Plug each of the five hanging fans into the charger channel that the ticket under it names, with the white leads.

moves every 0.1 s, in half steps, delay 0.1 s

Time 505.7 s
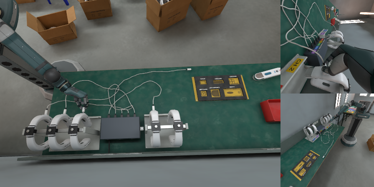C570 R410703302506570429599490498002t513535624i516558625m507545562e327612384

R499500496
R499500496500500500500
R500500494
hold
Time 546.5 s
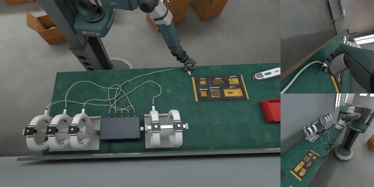C570 R584744381509590457598499520003t515534624i516558625m507545562e505622410

Rt500502499i500498499
Rt500499500i500501500
Rt500497500i500503500
R500502500t500497500i500504500
hold
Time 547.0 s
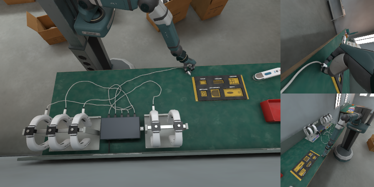C570 R583744381509590457598500520007t515531624i516560625m507545562e505622410

Rt501498500
R500502500i500503501
R500502500498498501500i500503501
R499502503491490499500i500504501
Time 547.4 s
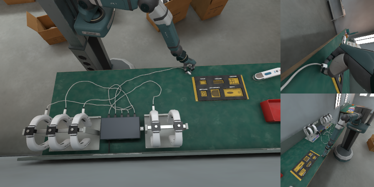C570 R583744381509590457598500521009t516529624i516562625m507545562e505622410

R497504505482482495500
R497504505477480493500t500501500
R497504505475480493500
R497504505476480491500i499502500
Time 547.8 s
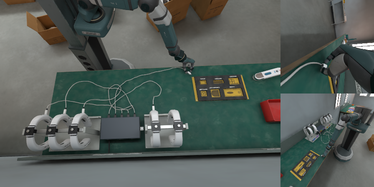C570 R583744382518583447595500532010t516529624i516564625m507545562e505622410

R495504504476482491500
R495504504476484491500
R497502503478486490500m500500501
R499500503487492493500i500499500m500500502
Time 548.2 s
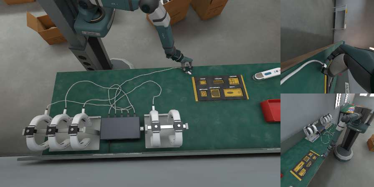C570 R583744382530571437590500544011t516530624i515565625m507545562e506624411

R500500500495498497500
Rt500499500m500497504
Rm500499507
Rm500500505
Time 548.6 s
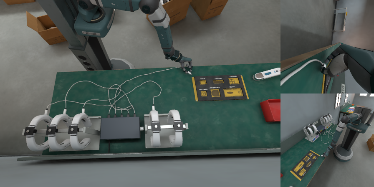C570 R583744382533568435589500546010t515529624i515565626m507543567e506626411

R503502497m500500503
R506502494t500504500i501495500m500500505
R506502494
Ri500494500
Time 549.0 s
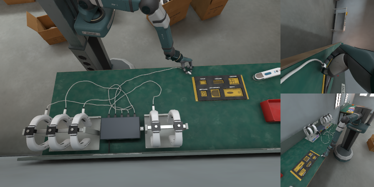C570 R584745381533568435589500545007t515531624i516563626m507543572e506626411

Rt499503501i500494500
Rt500499500i500497499
Rt501503499i501495498m500500499
Rt501507497i501492497m500500497
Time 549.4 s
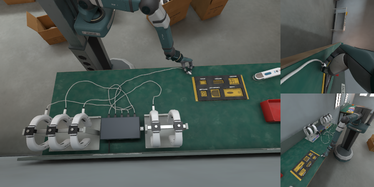C570 R584745381533568435589500545005t515532624i516559625m507543574e506626411

Rt501509497
R499500498502502499500t501507498i501494498m500500497
R499500498511508503500t500503500i500496499m500500497
R501498497523516506500t500502500i501496499m500500497
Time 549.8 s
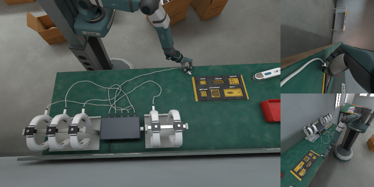C570 R584745381533569435590499544002t515534623i516559625m507543571e506626411

R503498497529520506500m500500497
R503498495528522504500t501503499
R503498495530524501500t502504499m500501498
R503498495530524501500t503505498i501495498
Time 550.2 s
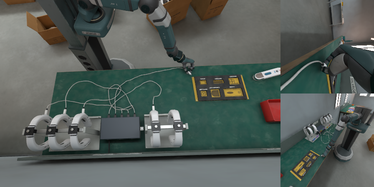C570 R584744381520583449596494528003t513533624i516559625m507544567e505624410

R503498497530526501500t504506498i501493498m500501498
R503500497529526499500t504507498m500500497
R501500496527526500500t504508498i501492497
R501500496527526500500t504509498i501491497m500500498
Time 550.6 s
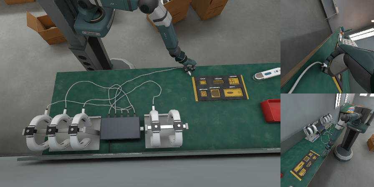C570 R584744380512593464599490508003t514534623i516558625m507545564e504623409

R501502496527526498500
R501502496525526499500m500501499
R499502496525526499500
R499502496522524497500
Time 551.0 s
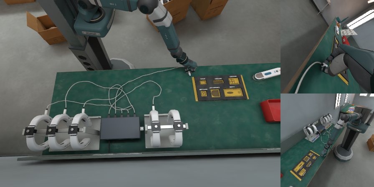C570 R584744380508598480599490487003t514534623i516558625m507545563e504622408

R499502498514516498500
hold
hold
Rt503506499i501493498
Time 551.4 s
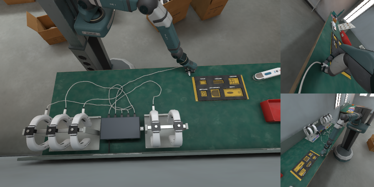C570 R584744380507599486597490479003t514534623i516558625m507546563e504622407

Rt501502499i500498499
Rt500499500i500501500
Rt500496500i500503500
Rt500495500i500503500
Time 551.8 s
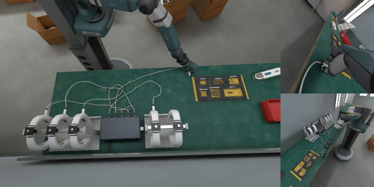C570 R584744380507599486597490479004t514534623i516561625m507546563e504622407

hold
Ri500502500
R500502500t501496501i500501500
hold
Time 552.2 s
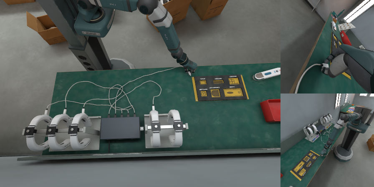C570 R584744380507599486597490479008t514532623i516563625m507545563e504622407

R501502502494494502500t501496501
R499502503489486504500t501496501
R499502504487484504500
R499502504487484504500t500495502
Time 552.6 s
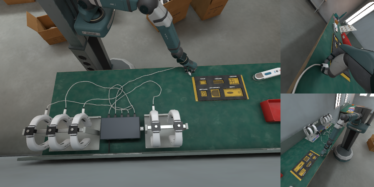C570 R584744380507598480599491487009t515531623i516564625m507545563e504622408

R501502502484482503500
R499502503484482503500
R499504503484484503500t499496501
R499504503484484503500
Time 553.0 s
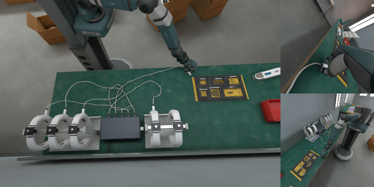C570 R584744381508595471600492501010t515529624i516564625m507545563e504622408

R499504503484482501500t499496500
R499504503484484501500
R499502503485484500500
R499502504484484501500
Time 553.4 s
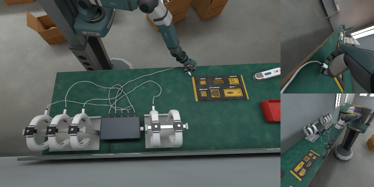C570 R584744381511592461599494513012t514527624i516564625m507545563e505622409

R501502504483484499500t500499500
R501502502482484497500t500501500
R499502503482486497500
R497502503485486498500t500503500i499501500m500500502
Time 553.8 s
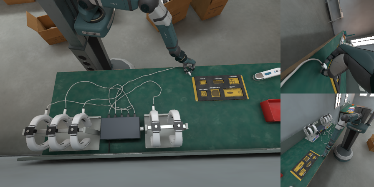C570 R584744381516587453597495524013t514527624i516564625m507545563e505623410

R499500503485486498500t500503500
R499500503482486497500i500501500
R499502503484486497500t501501500m500498504
R499502503482488497500t501499500m499500504
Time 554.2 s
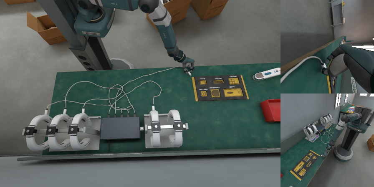C570 R584744381523579444594498535010t514530624i516565626m507545566e505624411

R499502503477484494500m499499507
R497504503474482491500i499500500
R496502501481488493500m500499504
Rm500500502
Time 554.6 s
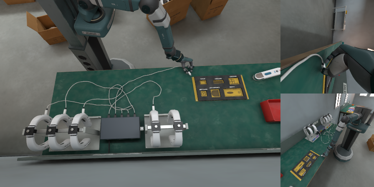C570 R584744382533569435589500545011t515529624i515565626m506544572e506626411

Rm500500502
hold
hold
R501504497503502501500
R501506497t500504500i501494500
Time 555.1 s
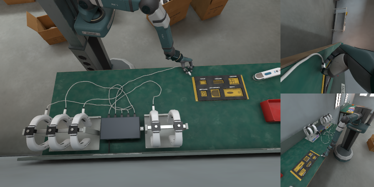C570 R584744381533568435589500545011t515529624i515565626m506543574e506626411

R501504497503502501500
Ri501494500
Rt500503500i501492499
Rt500503500i501492499
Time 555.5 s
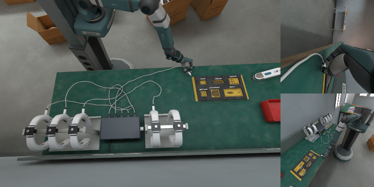C570 R584745381532569436590500544005t515533624i515560626m506544574e506626411

Rt500503500i501492499
Rt500501500i501495499
Rt501508497i502489496m500500498
Rt502514495i503484493m500500497
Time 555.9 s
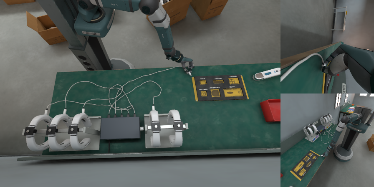C570 R584745381532569436590500544002t515533624i516557626m506544574e506626411

Rt502516494i503483493m500500497
Rt501516494i503483493m500500497
Rt501516495m500500497
Rm500500497
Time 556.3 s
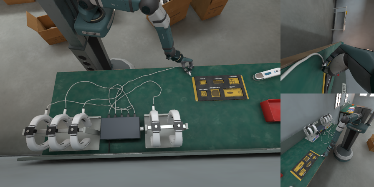C570 R584745381532569436590500544001t515535624i516557625m506544570e506626411

Rm500500497
hold
Rm500500497
R498496501
R498488501t502516495m500500497
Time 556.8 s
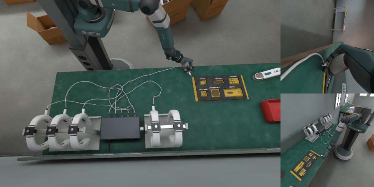C570 R584745381532569436590500544001t515535624i516557625m506544567e506626411

R500474500t502513496i503486495m500500497
R499466498t501508498i501491497
R499456496t501506498i501492498m500501498
R494450494
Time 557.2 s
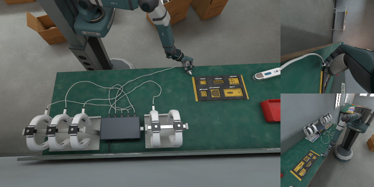C570 R584739381532570436590500544002t515534624i516557626m506544563e505619411

R489436485500504500500
R482428474500506500500t501507498
R475424468500506500500t501509498i501491497
R472424465500508500500t501508498i501492497
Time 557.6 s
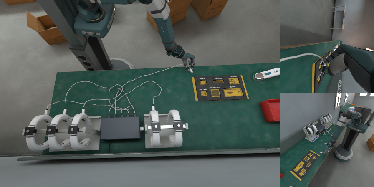C570 R581725377530569435591500542003t515533624i516557626m506545562e500606410

R468426458500508500500
R462430451499510503500
R456440445499510503500
R450452440499512503500
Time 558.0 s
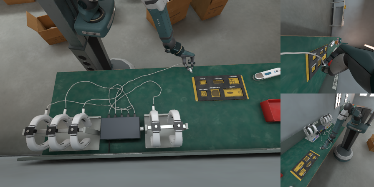C570 R575712370527569433593500537003t515533624i516557626m506545562e495596408

R446466433499514503500
R443476430499514503500
R438482429499514504500
R438484427497514505500
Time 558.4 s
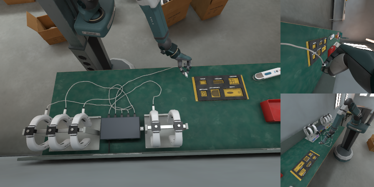C570 R562703355518569430596502527003t515533624i516557626m506545562e485586402

R437484425497514505500
R438484427499516504500
R438484427499516503500
R441486432499514503500
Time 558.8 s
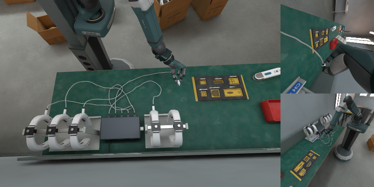C570 R550700342510569428598505518003t515533624i516557626m506545562e480584398

R461492456499508503500
R484496482
hold
R499500498500500500500
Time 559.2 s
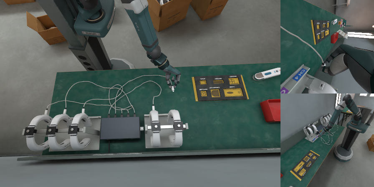C570 R542698333504568427599507512003t515533624i516557626m506545562e476582394

hold
R500500500
R498502486500504500500t502509497
R495508458502508499500
